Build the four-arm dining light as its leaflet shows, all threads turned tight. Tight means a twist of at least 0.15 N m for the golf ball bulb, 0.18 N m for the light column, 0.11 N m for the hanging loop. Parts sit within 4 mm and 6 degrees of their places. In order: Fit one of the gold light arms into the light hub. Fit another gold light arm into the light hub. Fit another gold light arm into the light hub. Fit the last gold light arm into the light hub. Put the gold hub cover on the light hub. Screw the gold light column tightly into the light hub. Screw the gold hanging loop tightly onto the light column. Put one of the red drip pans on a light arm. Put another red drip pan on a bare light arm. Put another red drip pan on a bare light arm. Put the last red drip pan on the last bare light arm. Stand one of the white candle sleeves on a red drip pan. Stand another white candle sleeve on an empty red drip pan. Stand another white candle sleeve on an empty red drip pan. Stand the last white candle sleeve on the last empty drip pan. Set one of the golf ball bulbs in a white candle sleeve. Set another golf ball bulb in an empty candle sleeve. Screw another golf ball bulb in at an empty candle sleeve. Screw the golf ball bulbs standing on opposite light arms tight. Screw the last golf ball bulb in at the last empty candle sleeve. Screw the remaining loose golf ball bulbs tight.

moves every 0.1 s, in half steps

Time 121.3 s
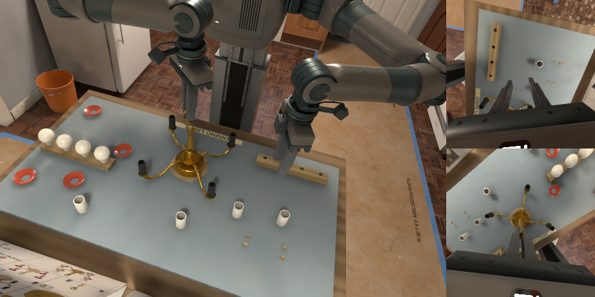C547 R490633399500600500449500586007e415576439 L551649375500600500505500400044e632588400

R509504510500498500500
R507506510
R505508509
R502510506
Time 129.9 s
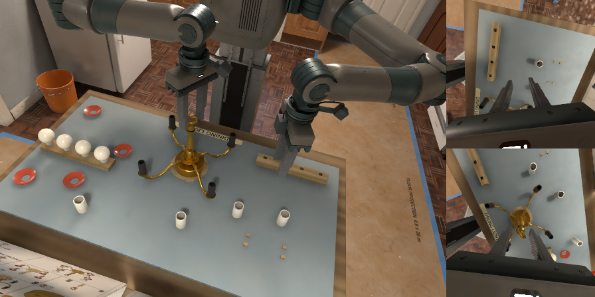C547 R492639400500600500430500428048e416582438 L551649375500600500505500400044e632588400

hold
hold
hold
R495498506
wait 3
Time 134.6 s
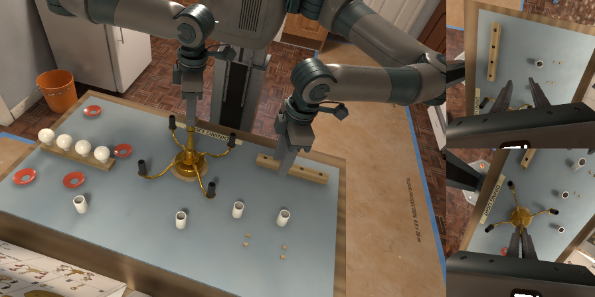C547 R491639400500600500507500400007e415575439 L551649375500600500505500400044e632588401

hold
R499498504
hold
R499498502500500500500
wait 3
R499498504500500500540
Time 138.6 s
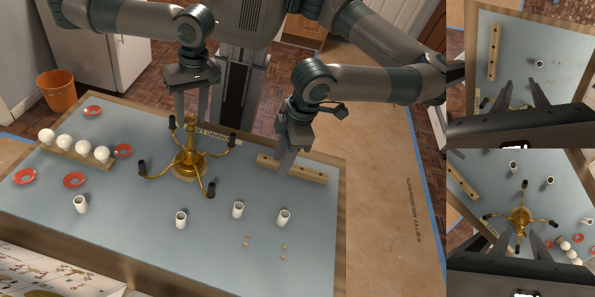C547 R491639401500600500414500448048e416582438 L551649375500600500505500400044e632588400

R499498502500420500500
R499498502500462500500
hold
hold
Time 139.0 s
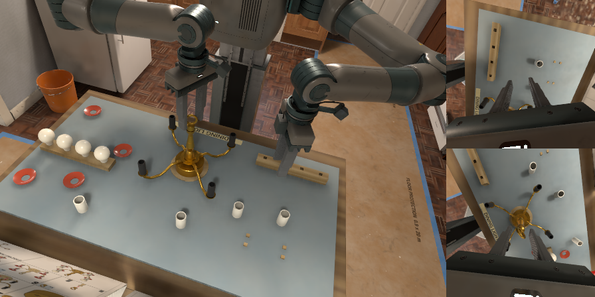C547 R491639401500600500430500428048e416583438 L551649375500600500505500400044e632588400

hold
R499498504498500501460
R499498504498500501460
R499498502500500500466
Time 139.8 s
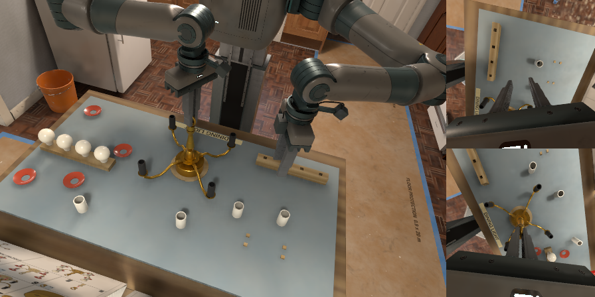C547 R491639401500600500430500428007e416582438 L551649375500600500505500400044e632588400

hold
R501500504500514500500
R501500504500556500500
R501500504500598500500
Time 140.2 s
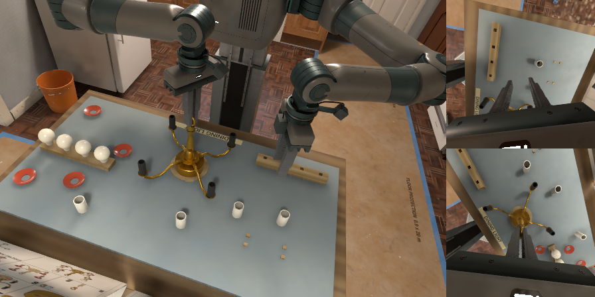C547 R491639401500600500423500436007e416582438 L551649375500600500505500400044e632588400

R501500504500626500500e500496500
R499500504500634500500
R499500502498636501500
R499500502498636501500
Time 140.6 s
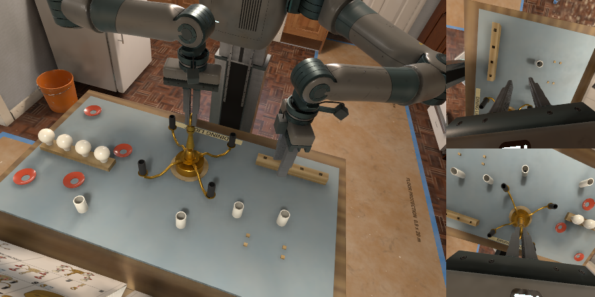C547 R491639401500600500402500520007e416581438 L551649375500600500505500400044e632588400

R499500502500636500500
R499500502498636501500
R497500503498636501500
R497500503500636500500e500494500
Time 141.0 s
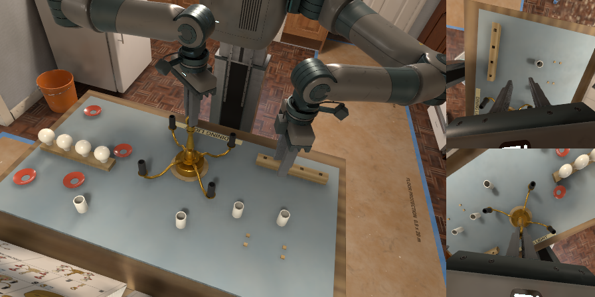C547 R492639401500600500449500586007e416581438 L551649375500600500505500400044e632588400

R497500503500636500500
R497500505500636500500
R497500505500636500500
R497500505500636500500
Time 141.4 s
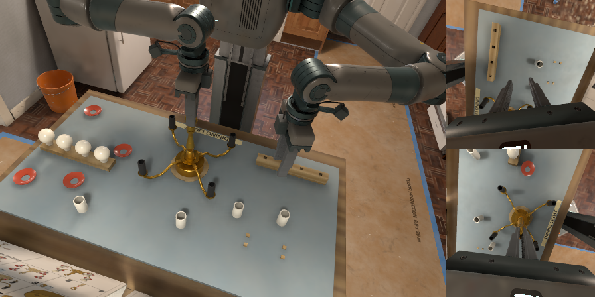C547 R492639400500600500530500595007e415580439 L551649375500600500505500400044e632587400

R497500505500636500500
R496500507501636502500
R496500507500636500500e504490499
R498500507500636500500
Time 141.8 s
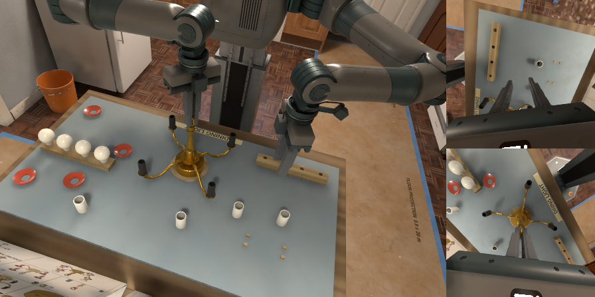C547 R491639400500600499591500542007e415579439 L551649375500600500505500400044e632587400

R498500507502636499500
R498500507502636499500
R498500507502636499500
R498500507502636499500
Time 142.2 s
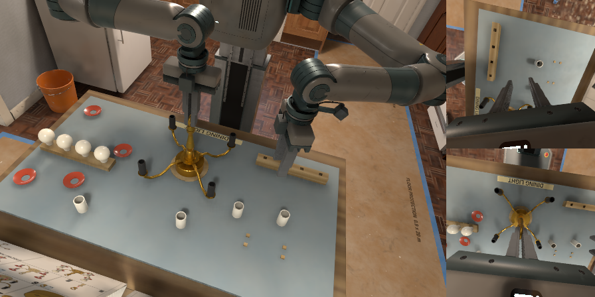C547 R491639400500600499592500461007e415577439 L551649375500600500505500400044e632588400

R500500506502636499500
R500500506502636499500
R500500506500636500500
R500500508500622500500
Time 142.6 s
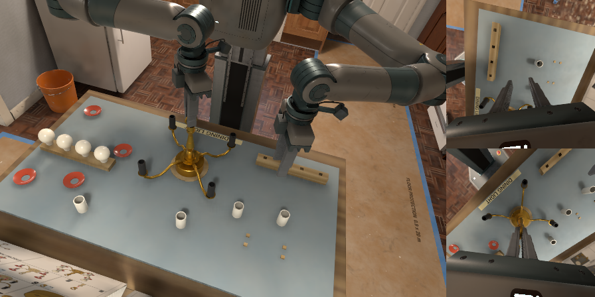C547 R491639400500600500542500409007e415576439 L551649375500600500505500400044e632588400

R500500506500580500500
hold
hold
R502500506
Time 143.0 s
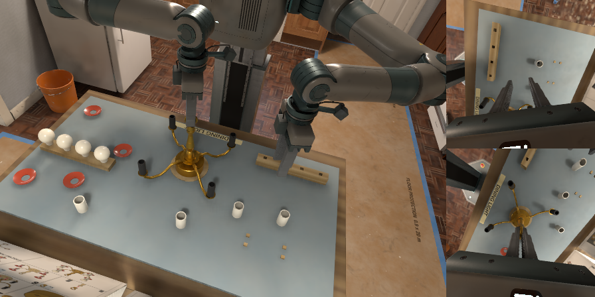C547 R491639400500600500508500400007e415576439 L551649375500600500505500400044e632588401

R502500506500500500500
hold
hold
R499498502500500500500
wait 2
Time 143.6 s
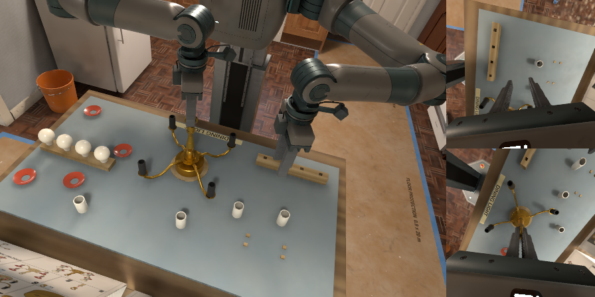C547 R491639400500600500507500400007e415576439 L551649375500600500505500400044e632588401

hold
R499498504500498500540
R501498504500498500540
R502498506500498500540
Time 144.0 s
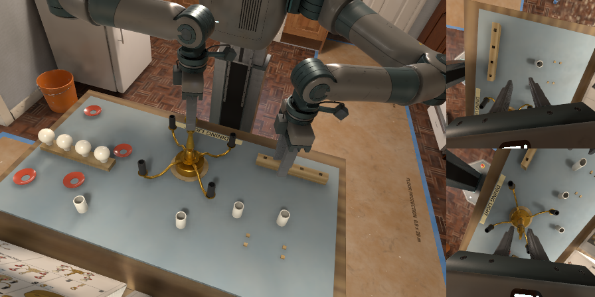C547 R491639401500600500508500400047e415576439 L551649375500600500505500400044e632588401

R501498504500500500512
hold
hold
R497500503500492500500
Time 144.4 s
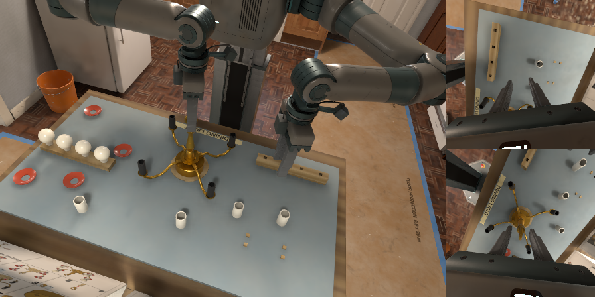C547 R491639401500600500508500400048e416576439 L551649375500600500505500400044e632588400

R499500502500456500500
R499498504500414500500
R499498504500384500500
R499498504500372500500
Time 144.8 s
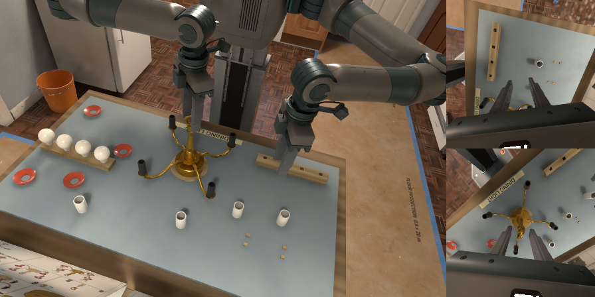C547 R491639401499600500556500417048e416577439 L551649375500600500505500400044e632588400

R499498502500370500500
R499498502499370498500
R499498502499372498500
R499498502500372500500
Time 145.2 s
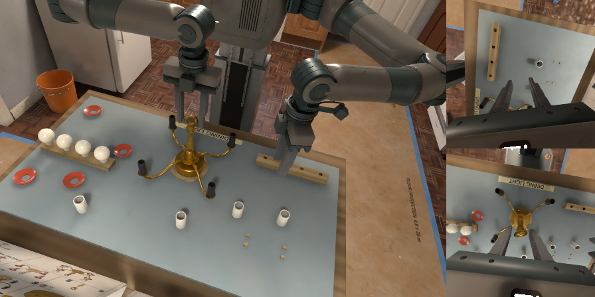C547 R491639401500600500596500473048e415578439 L551649375500600500505500400044e632588400

R499498502500370500500
R499500502500370500500
R499500502500370500500
R497498503500378500500
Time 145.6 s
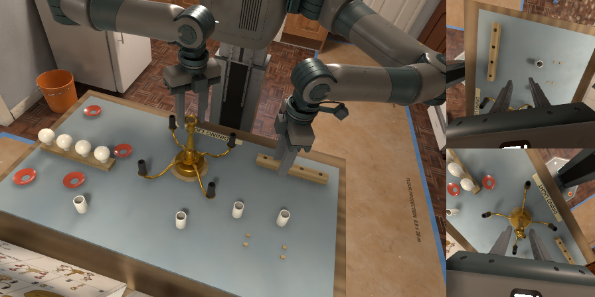C547 R491639401500600500581500558048e416580439 L551649375500600500505500400044e632588400

R499498502500414500500
hold
hold
hold
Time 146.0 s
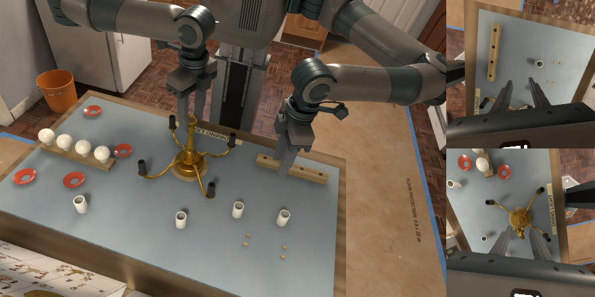C547 R491639401500600500562500578048e416580438 L551649375500600500505500400044e632588400

hold
R499498504500500500460
R499498504500500500460
R499498502500500500463
R499498504
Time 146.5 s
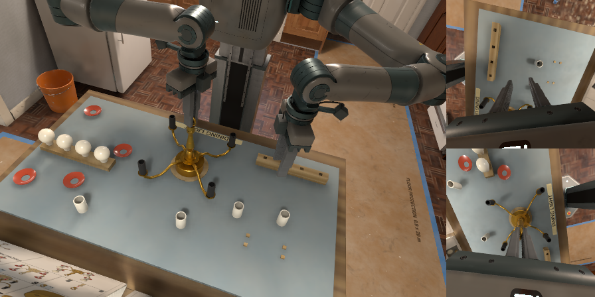C547 R491639401500600500562500578007e416580438 L551649375500600500505500400044e632588400

hold
hold
R499498504499506498500
R499498504499540498500
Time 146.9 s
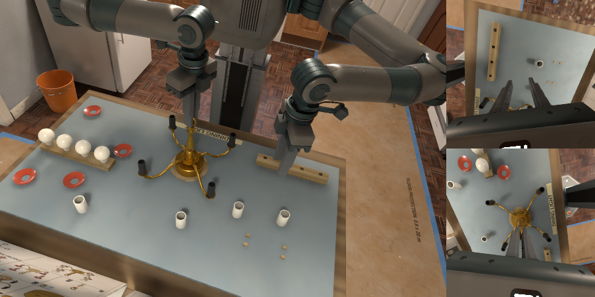C547 R491639401500600500564500577007e416580439 L551649375500600500505500400044e632588400

R501498504500578500500
R501498504500604500500e502490499
R499498504498614501500
R499498504498616501500
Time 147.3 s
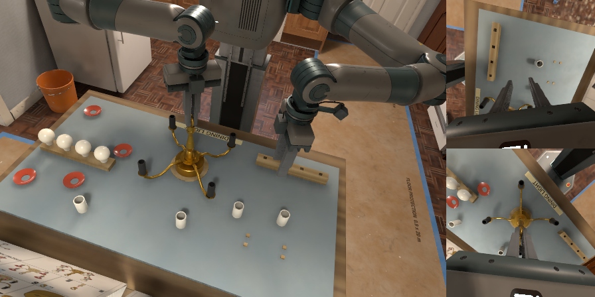C547 R491639401500600500597500525007e416579439 L551649375500600500505500400044e632588400

R499498504498618501500
R499498504498616501500
R499498504498614501500
R499498502498604501500
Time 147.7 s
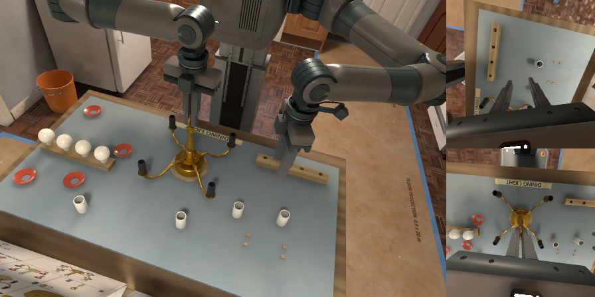C547 R491639401500600500593500464007e415578439 L551649375500600500505500400044e632588401

R499498502498590501500
R499498502498572501500
R497498505498556501500
R497498505498542501500
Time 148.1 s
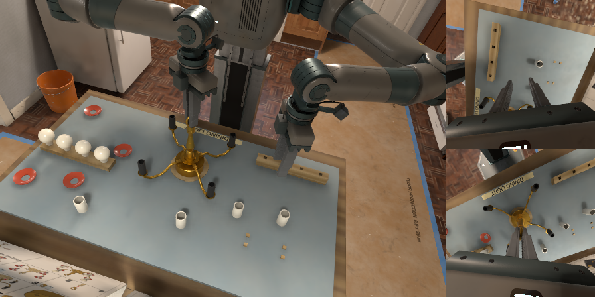C547 R491639401500600500564500423007e415578439 L551649375500600500505500400044e632588400

R497498505500530500500
hold
hold
hold
